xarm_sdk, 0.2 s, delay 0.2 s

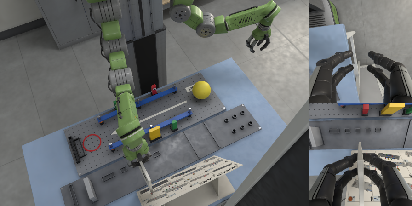R 607 -314 259, 0 0 -100, -1 100 0, 3, tips 18 -10 146, 18 9 146, -18 10 146, -18 -10 146. L 258 533 140, 0 0 -100, 14 99 0, 32, tips 18 24 147, 18 -24 146, -18 -24 147, -18 24 146. Base. Camera 1010 -371 1325, -49 18 -85, 42 91 -5
right.set_servo_cartesian([606.7, -313.7, 259.4, 179.8, -0.1, -179.4])
right.set_gripper_position(22)
right.move_thumb(18.4, -9.8, 145.7)
right.move_index(18.4, 9.5, 146.3)
right.move_middle(-18.4, 9.8, 146.1)
right.move_ring(-18.4, -9.7, 145.9)
left.set_servo_cartesian([257.7, 533.3, 140.2, 180.0, -0.2, 172.1])
left.set_gripper_position(213)
left.move_thumb(18.0, 23.7, 146.6)
left.move_index(18.4, -23.9, 146.4)
left.move_middle(-18.4, -24.0, 146.5)
left.move_ring(-18.4, 23.6, 146.3)
base.move(0.0, 0.0, 0.0)

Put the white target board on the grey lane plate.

right.set_servo_cartesian([598.0, -321.1, 259.0, 179.8, 0.1, -179.4])
right.set_gripper_position(0)
right.move_thumb(18.4, 15.2, 131.2)
right.move_index(18.4, -26.8, 121.7)
right.move_middle(-18.4, -25.5, 122.6)
right.move_ring(-18.4, 25.5, 122.5)
left.set_servo_cartesian([257.2, 533.0, 140.5, 179.9, -0.2, 172.1])
left.set_gripper_position(211)
left.move_index(18.4, -24.0, 146.4)
left.move_middle(-18.4, -23.5, 146.4)
left.move_ring(-18.4, 23.0, 146.2)
base.move(-0.1, -0.1, 0.0)
